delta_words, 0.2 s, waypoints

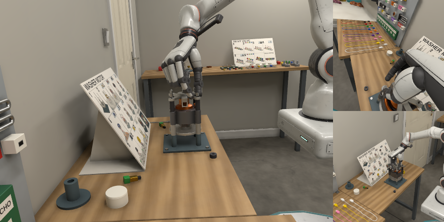R 79 168 822, 24 94 -24, -71 1 -70, 12, tips 15 40 178, 22 86 178, 9 62 106, -14 57 94, -31 56 84. Base. Camera 1165, -2 27 96, 100 6 0

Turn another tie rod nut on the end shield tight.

R right 24 down 2 away 11 tipaway 0 close 6t508507499i500501500m500500500l500500500
